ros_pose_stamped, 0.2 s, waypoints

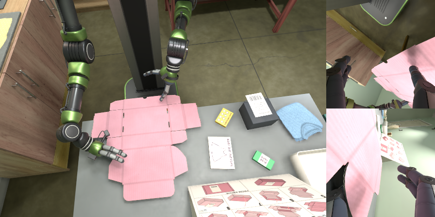R 665 -115 67, 49 86 -14, 1 15 99, 75, tips 0 -47 146, 12 45 147, -12 45 147. L 313 51 49, -7 -64 -76, 83 38 -40, 126, tips 0 74 146, 12 -74 147, -12 -74 147. Base. Camera 843 67 819, -46 1 -89, 12 99 -5
right_pose: {position: {x: 0.6653, y: -0.1150, z: 0.0673}, orientation: {x: 0.167, y: 0.735, z: 0.630, w: 0.187}}
right_gripper: {position: 0.0754}
right_thumb: {thumb_x: 0.0000, thumb_y: -0.0471, thumb_z: 0.1460}
right_index: {index_x: 0.0115, index_y: 0.0454, index_z: 0.1467}
right_middle: {middle_x: -0.0115, middle_y: 0.0454, middle_z: 0.1467}
left_pose: {position: {x: 0.3131, y: 0.0505, z: 0.0495}, orientation: {x: 0.456, y: 0.821, z: -0.317, w: 0.133}}
left_gripper: {position: 0.1261}
left_thumb: {thumb_x: 0.0000, thumb_y: 0.0744, thumb_z: 0.1457}
left_index: {index_x: 0.0115, index_y: -0.0741, index_z: 0.1465}
left_middle: {middle_x: -0.0115, middle_y: -0.0741, middle_z: 0.1465}
base: {forward: 0.0000, left: 0.0000, turn_left: 0.000}

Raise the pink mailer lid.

right_pose: {position: {x: 0.6649, y: -0.1157, z: 0.0678}, orientation: {x: 0.165, y: 0.737, z: 0.628, w: 0.187}}
right_gripper: {position: 0.0762}
right_thumb: {thumb_x: 0.0000, thumb_y: -0.0461, thumb_z: 0.1450}
right_index: {index_x: 0.0115, index_y: 0.0458, index_z: 0.1467}
right_middle: {middle_x: -0.0115, middle_y: 0.0458, middle_z: 0.1467}
left_pose: {position: {x: 0.3469, y: 0.0340, z: 0.0730}, orientation: {x: 0.456, y: 0.821, z: -0.318, w: 0.132}}
left_thumb: {thumb_x: 0.0000, thumb_y: 0.0755, thumb_z: 0.1457}
